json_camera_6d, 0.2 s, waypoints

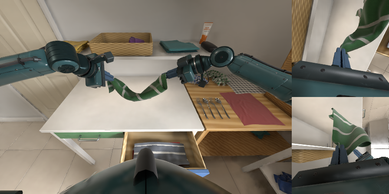R 83 -93 463, -78 18 60, -25 79 -56, 2. L -159 -85 465, 24 7 97, 10 99 -10, 2. Base. Head 0 43. Camera 1403, 0 -73 -68
{"right": {"position": [0.083, -0.093, 0.463], "rotation": [0.574, 0.590, 0.567, -0.254, 0.787, -0.562], "gripper": 0.002}, "left": {"position": [-0.159, -0.085, 0.465], "rotation": [0.965, -0.124, -0.230, 0.105, 0.990, -0.097], "gripper": 0.002}, "base": [0.000, 0.000, 0.000], "head": [0.000, 0.750]}

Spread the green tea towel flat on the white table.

{"right": {"position": [0.093, -0.102, 0.456], "rotation": [0.684, 0.519, 0.512, -0.223, 0.817, -0.531], "gripper": 0.000}, "left": {"position": [-0.164, -0.064, 0.481], "rotation": [0.950, -0.160, -0.268, 0.132, 0.984, -0.119], "gripper": 0.000}, "base": [0.000, -0.001, 0.000], "head": [0.002, 0.748]}
